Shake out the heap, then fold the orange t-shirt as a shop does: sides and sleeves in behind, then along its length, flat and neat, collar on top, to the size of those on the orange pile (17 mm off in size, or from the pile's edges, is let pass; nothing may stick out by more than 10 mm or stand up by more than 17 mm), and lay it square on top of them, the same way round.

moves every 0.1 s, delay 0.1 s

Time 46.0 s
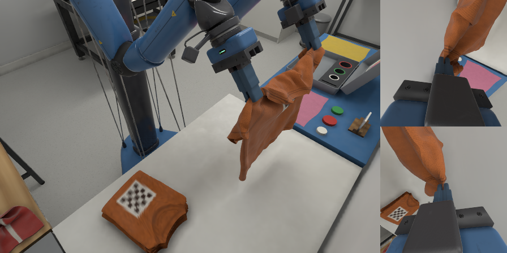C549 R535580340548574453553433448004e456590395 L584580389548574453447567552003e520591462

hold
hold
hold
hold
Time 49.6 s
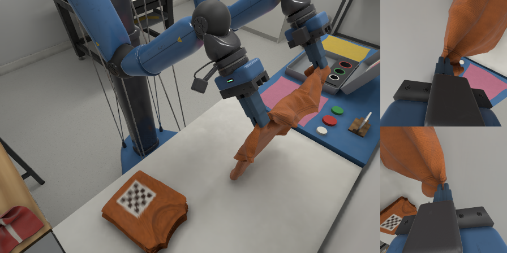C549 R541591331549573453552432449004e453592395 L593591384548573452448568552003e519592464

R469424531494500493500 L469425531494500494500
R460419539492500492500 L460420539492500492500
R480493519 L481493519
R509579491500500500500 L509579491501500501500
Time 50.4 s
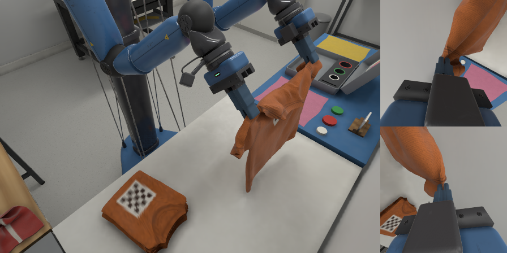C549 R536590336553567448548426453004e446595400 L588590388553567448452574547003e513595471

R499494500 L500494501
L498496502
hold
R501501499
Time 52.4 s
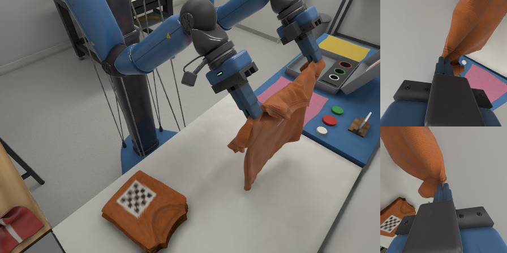C549 R537589336553567448548426453004e448594399 L588589388553567448453575547003e515594469

hold
hold
hold
hold
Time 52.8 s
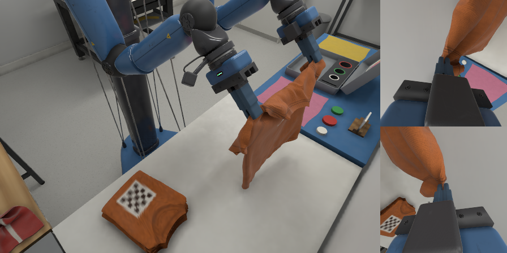C549 R537589336553567448548426453004e448594399 L588589388553567448453575547003e515594469

hold
hold
hold
hold
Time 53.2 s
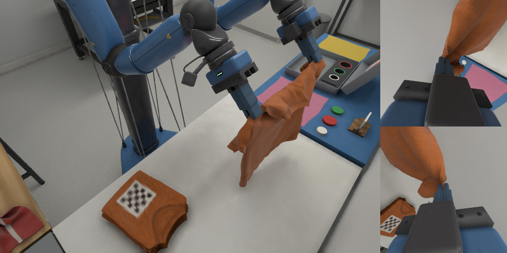C549 R537589336553567448548426453004e448594399 L588589388553567448453574547003e515594469

hold
hold
hold
hold
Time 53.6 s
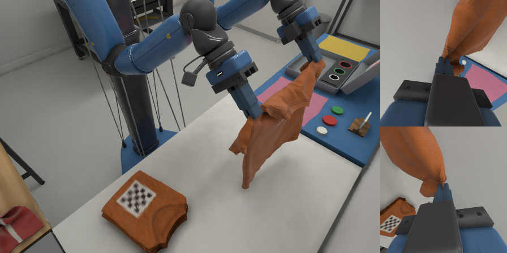C549 R537589336553567448548426453004e448594399 L588589388553567448453575547003e515594469

hold
hold
hold
hold
hold
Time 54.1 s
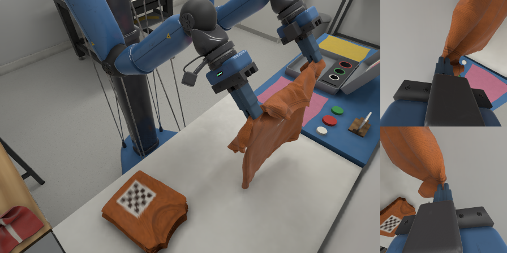C549 R537589336553567448548426453004e448594399 L588589388553567448453575547003e515594469

hold
hold
R500499504502501499500 L503499502501500499500
R500499508505501498500 L506499505502502499500
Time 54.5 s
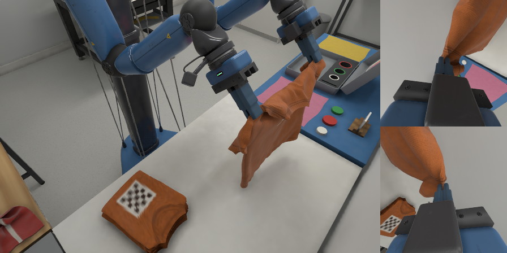C549 R537589336553567448548426453004e448594399 L588589388553567448453574547003e515594469

R500499513507501496500 L509499508504503498500
R500498517509502495500 L512498509505504497500
R500498520510502494500 L513498510505504496500
R500498521509502494500 L512498510505504496500
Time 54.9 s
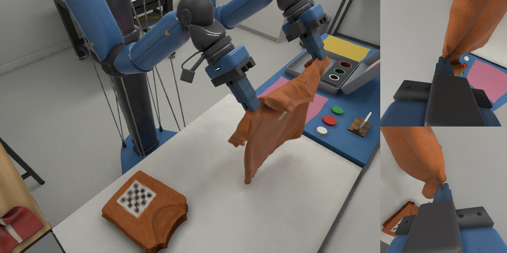C549 R537588342556569455542429443004e447594400 L593588391553568449458573554003e517594469

R500498521509502495500 L511498510505504496500
R499499522510502495500 L511498510505504497500
R499499522510502494500 L510498509505504497500
R499498523510502494500 L510498509505504496500
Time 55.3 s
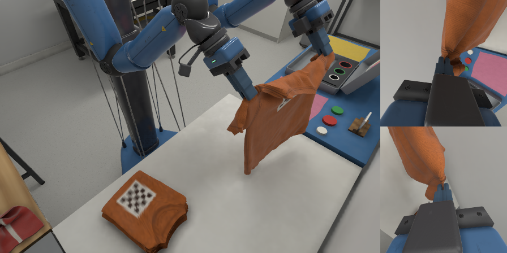C549 R537588350560570462535434433004e445595402 L597587395553569451464571561003e519593469

R499498523510502495500 L509499509505504496500
R499499524510502495500 L508498509505504497500
R500498524509502494500 L507498508505504497500
R500497524509502494500 L506498507505504497500
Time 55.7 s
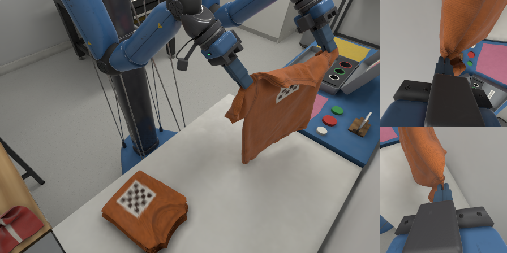C549 R536587361565570471527442423004e442596404 L602587399554570453472568568003e522593469

R499498525510502495500 L505498507505504496500
R498498525510502495500 L504498506505505496500
R498499524510502495500 L503498505505505497500
R499499523510502496500 L502498504505504497500
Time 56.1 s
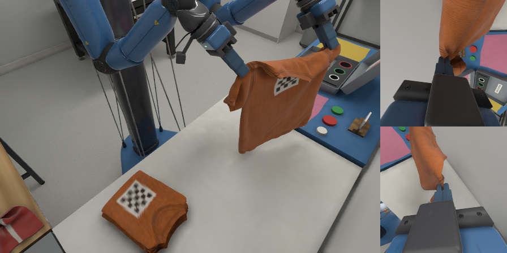C549 R536586373570568479519454413004e437597407 L604586402554571455481563576003e523593470

R499499522511501498500 L502499504504504496500
R498499520511501499500 L501499504504505496500
R498499519511502499500 L501499504505505497500
R499499520511502499500 L501498505505504497500
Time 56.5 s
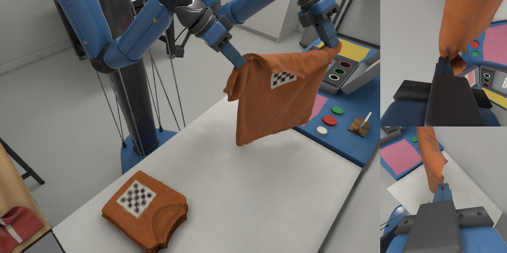C549 R535586382572568489515468406004e435598409 L605586404555571456490558581003e523593470

R499499521511501499500 L500498505505504496500
R498499521511502499500 L500499505505505496500
R497499521512502499500 L499499505505505496500
R497499522512502499500 L499498505504504497500
